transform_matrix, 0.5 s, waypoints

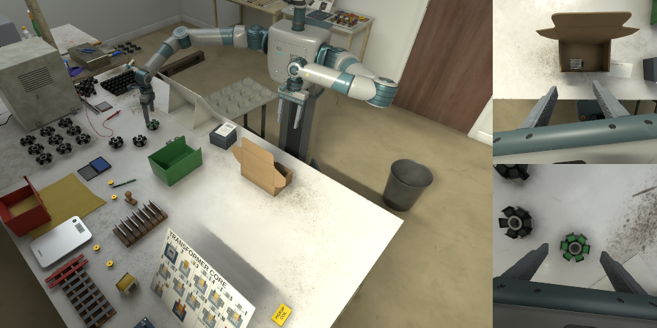R 590 -660 873, 5 -8 -100, -83 -56 0, 110. L 472 200 1120, 14 0 -99, 0 -100 0, 75. Base. Camera 1532 716 2015, -58 -41 -71, -57 82 -1
right matrix: 0.559 -0.828 0.047 0.590 -0.825 -0.561 -0.075 -0.660 0.089 0.003 -0.996 0.873; gripper: 0.110
left matrix: 0.990 0.003 0.141 0.472 0.003 -1.000 -0.001 0.200 0.141 0.001 -0.990 1.120; gripper: 0.075
base: 0.000 0.000 0.000

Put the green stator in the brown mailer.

right matrix: 0.549 -0.834 0.045 0.591 -0.831 -0.551 -0.075 -0.662 0.088 0.004 -0.996 0.800
left matrix: 0.990 0.003 0.141 0.471 0.003 -1.000 -0.001 0.200 0.141 0.001 -0.990 1.120
